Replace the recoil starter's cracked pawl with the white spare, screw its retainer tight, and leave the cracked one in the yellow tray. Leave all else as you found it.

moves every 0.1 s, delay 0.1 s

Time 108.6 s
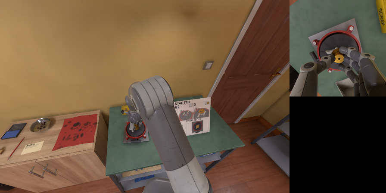C542 R480687375499600500544501590022t500481674i530513675m500526679r470513675e504550307

R498501502500557499500
R499501503500557500500i500499500m500483495r500499500
R500501503500556500500
R500501503500556500500
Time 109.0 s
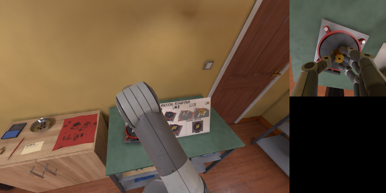C542 R480687376500600500597500523022t500481675i530512675m500527679r470512675e495552303

R501501503500556500500
R502501502500556500500
R502501502500556500500e475515490
R502501501499556500500
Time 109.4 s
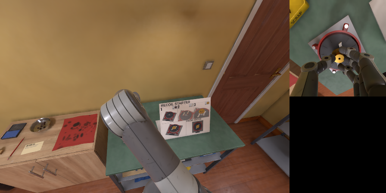C542 R480687377499600500573501432022t500482675i530512675m500527679r470511675e482559297

R502501501499547499500
R502501500500534499500
R501501499500519500500
R501501499500506500500
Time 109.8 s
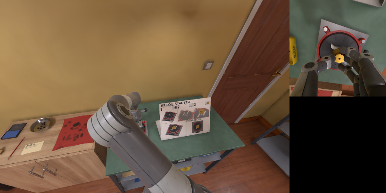C542 R480687377500600500529500404022t500482675i530512675m500527679r470511675e476563295

hold
hold
R500501499500498500500t500508497m500488497
R500501499500495500500t500502499m500497499
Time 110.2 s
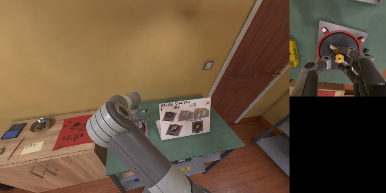C542 R480687377500600500526500404022t500482675i530512675m500527679r470511675e476564295

R500501499500491500500t500499500i500501500m500501500r500501500
R500501499500487500500t500498500i500503500m500502500r500503500
R500501499500480500500t500497500i500504500m500503500r500504500
R500501499500472500500t500494500i500508501m500505500r500508501
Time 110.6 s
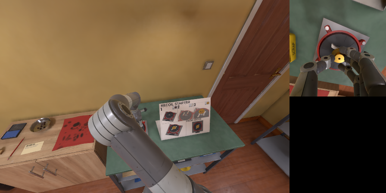C542 R480687377500600500546500411027t500479675i530514675m500529679r470514675e478562296

R499500499500461500500t500485500i500516502m500513499r500517502
R499500498500452500500i500516502m500514499r500516502
R499500497500448501500t500490501i500512502m500512499r500513502
R498499496500448501500i500507501m500500499
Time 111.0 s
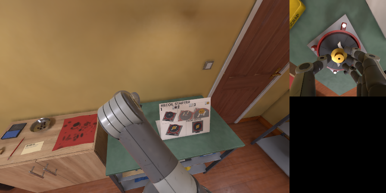C542 R480687376500600500588500453050t500467675i530528677m500540678r470528677e483558298

R500499495500448500500m500493501
R502500494500448500500m500492500
R503500495500448501500r500501500
R504499497500448501500
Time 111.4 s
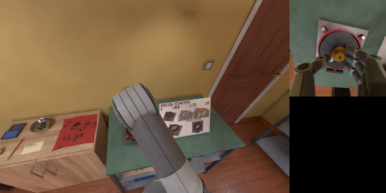C542 R480687374500600500591500542047t500464676i530533678m500535678r470533678e495552302

R505499498500448500500m500499500
R506500499500448500500
R506500501500448500500
R505500504500448500500
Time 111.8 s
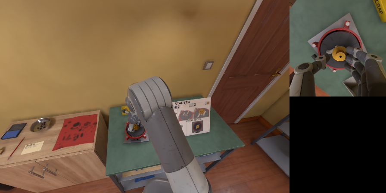C542 R482687373500600500531500595046t500464676i530533678m500534678r470533678e505549306

R504500504500448500500
R503500504499448500500
R502499505499449500500
R501500506500450500500
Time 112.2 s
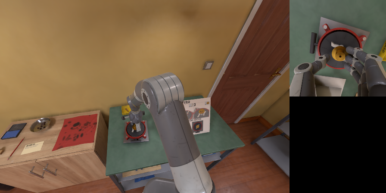C542 R484687375500600500461500592046t500464676i530533678m500534678r470533678e511549310

R500500504500460500500
R500500503500472500500
R500500502500485500500
hold
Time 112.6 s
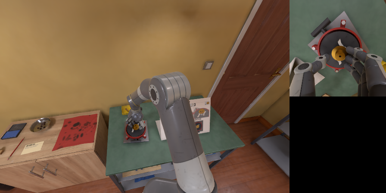C542 R484687377500600500419500558046t500464676i530533678m500534678r470533678e517550314

hold
hold
Rt500509500i500492500m500492500r500491500
Rt500512500i500489500m500489500r500488500
Rt500513500i500489500m500488500r500488500
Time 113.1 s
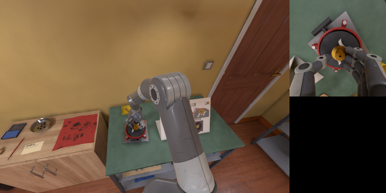C542 R484687377500600500418500557040t500467676i530530678m500530678r470530678e517550314

Rt500513500i500489500r500487500
Rt500501499i500501500m500499499r500500499
R501500499t500505497i500500499m500496498r500499498
Rt500510494i500498498m500492497r500498497
Rt500516492i500493497m500489496r500493497
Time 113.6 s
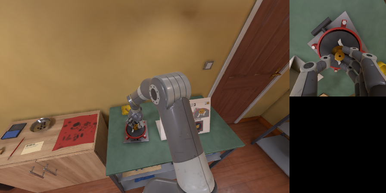C542 R484687377500600500418500558024t500479675i530522677m500527678r470520677e517550314

Rt500513494
Rt500510497i500495499m500487497r500495500
R500499499500501500500t500505499i500498500m500489498r500499501
R500499499500504500500m500488498
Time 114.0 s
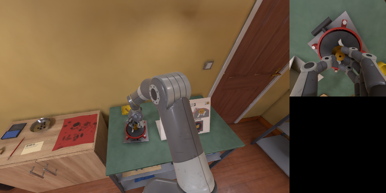C542 R484687377500600500418500558018t500485672i530517676m500526678r470513675e517550314

R500499499500509500500t500508497i500497500m500487497r500499500
R501500498500515500500t500510496i500496499m500486496r500498499
R501500497500522500500t500513495i500495499m500485496r500497499
R500500496500531500500t500510496i500497499m500486496e487499492
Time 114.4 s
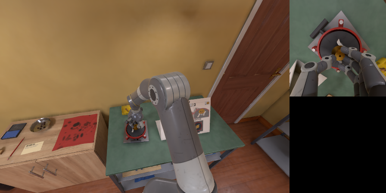C542 R484687377500600500427500569018t500484673i530517676m500526679r470513675e516549313

R499500495500540500500t500512495i500496498m500485495e484499490
R498500494500547500500e483499490
R497500495499550500500t500513495i500494499m500483495r500497500e482500490
R496500495499551500500i500494499
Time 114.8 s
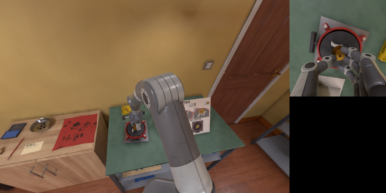C542 R483687374500600500489500599018t500485673i530516676m500526679r470510675e508549308

R495500496500551500500
R494500497500551500500t500514494i500493497m500481494
R494500498500545500500
R495500499500536500500
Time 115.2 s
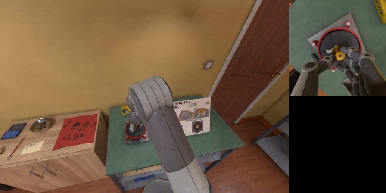C542 R482687373500600500562500578017t500485673i530516677m500526679r470508675e500550304

R496500500500530500500
R496500501499528500500
R496500501499528500500
R496500501500527500500
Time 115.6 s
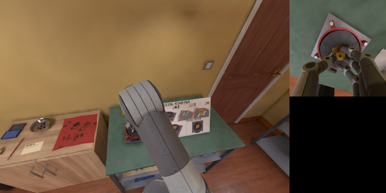C542 R480687373500600500589500545017t500486673i530516676m500526679r470508675e496551302

R496500502500527500500
R496500502500528500500
R496500502500528500500
R497500503500528500500
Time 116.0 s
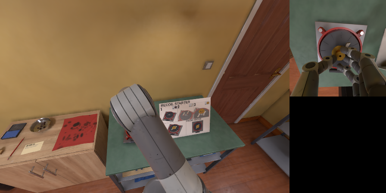C542 R479687373500600500600500504017t500486673i530515676m500526679r470508675e491553300

R497500503500528500500
R497500503501528500500
R498500503500525501500i500496499m500479494r500499500
R499500502500517501500
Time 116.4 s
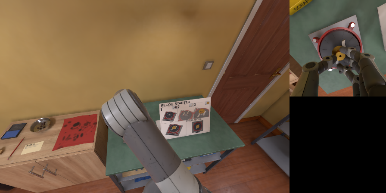C542 R478687374501600500592500462018t500486673i530513676m500528679r470508675e485556298

R501500498500493500500i500498500m500476493
hold
hold
R500500499
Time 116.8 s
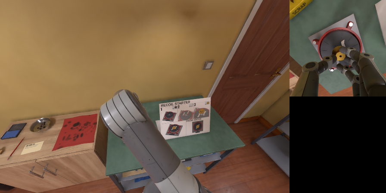C542 R478687374500600500592500460020t500486673i530513676m500529679r470507675e485556298

hold
R500500499500499500500t500508497i500499500m500486497
R500500499500498500500t500501500i500499500m500499500
R500501499500497500500t500499500i500501500m500501500r500502500
R501501499500496500500t500497500i500503500m500502500r500503501
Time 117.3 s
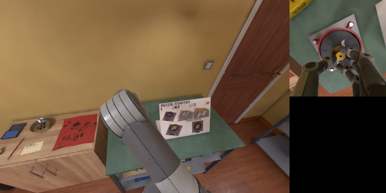C542 R478687375500600500592499462022t500485674i530514677m500530680r470507675e486556298

R501501498500494500500t500496499i500504499m500503499r500505500
R501501498500493500500t500491500i500510500m500506499r500512501
R501500498500492500500t500481502i500514501m500513499r500518502
R501500498500492500500t500475502i500525502m500522499r500526503
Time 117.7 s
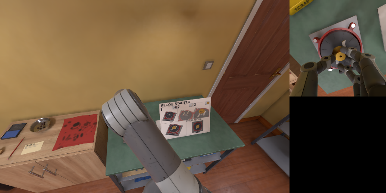C542 R478687374500600500595500468028t500481674i530517676m500532679r470512675e486555298

R501500499500492500500t500477501i500533500m500516499r500521502
R501499500500492500500i500520500m500506499r500519501
R501498499500492500500i500508500m500497500r500512500
R501497499500492500500t500496500i500498500m500495500
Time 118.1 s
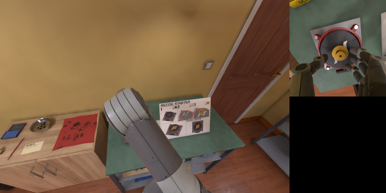C542 R478687374501600500598499481071t500456675i530548677m500551678r470538678e488555299

R500494499500494500500i500497501
R500488500
R500481500501498500500
R501473499502494501500
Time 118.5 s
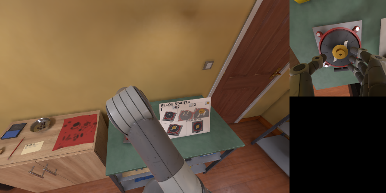C542 R479683374501600500599499489070t500453675i530546678m500546678r470545678e491551296

R502468496505488502500
R504464493511482504500
R505462490516478505500
R506464488518477505500
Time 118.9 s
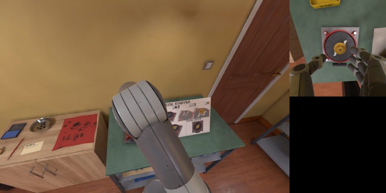C542 R480668372494599513599504512070t500453675i530545678m500546678r470545678e504537284

R506466488518478503500
R506465488518479501500
R506467488515481500500
R505471490510486499500
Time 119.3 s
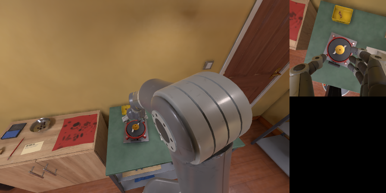C542 R481654368484593534591501542070t500453675i530545678m500546678r470545678e519528272

R503480495505492498500
R501491499502497499500
R500499500
hold
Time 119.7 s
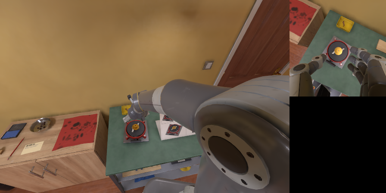C542 R483645365479589541583494555070t500453675i530545678m500546678r470545678e530524264

R500500500
hold
hold
hold
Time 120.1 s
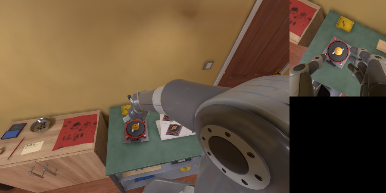C542 R483645365479589540584495555070t500453675i530545678m500546678r470545678e530524264

hold
hold
hold
hold
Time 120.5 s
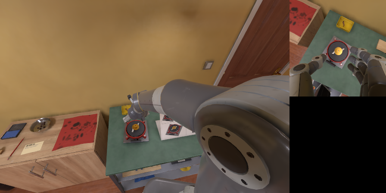C542 R483645365479589540584495555070t500453675i530545678m500546678r470545678e530524264

done
